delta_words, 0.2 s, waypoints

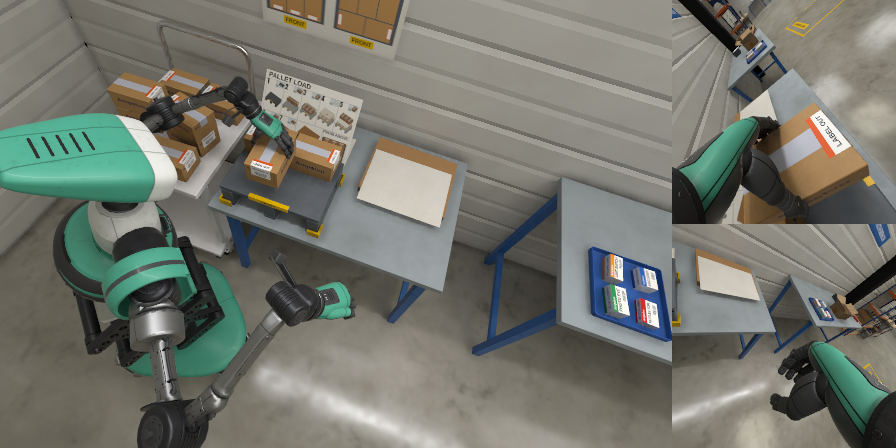R 65 796 253, -1 100 1, 90 0 43, 30, tips 15 24 125, 21 70 125, 4 70 125, -12 70 122, -28 72 109. L -125 907 820, 0 100 0, -95 0 30, 96, tips 15 15 121, 21 -112 120, 4 -111 124, -13 -111 119, -28 -104 102. Base. Camera 1160, 9 85 51, 99 -11 0

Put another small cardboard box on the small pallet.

R left 1 tipaway 0 open 1t500500501i500500500m500499500r500500500l500500500 L right 12 up 1 near 14 cw 2t495483502i500514505m500516502r501509503l500500500 B500500500
